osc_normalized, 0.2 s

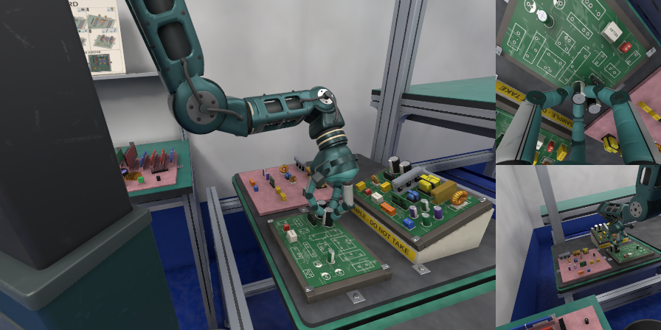R 279 -272 8, -1 1 -100, 68 73 0, 19, tips 0 -17 152, 16 9 152, -16 9 152. Base. Camera -208 -304 334, 83 40 -40, 41 -91 -6

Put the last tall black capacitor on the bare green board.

[0.000, 0.000, 0.000, 0.000, 0.000, 0.000, 0.68, 0.000, -0.041, 0.011, 0.049, 0.031, 0.019, -0.052, 0.018, 0.015, 0.000, 0.000, 0.000]
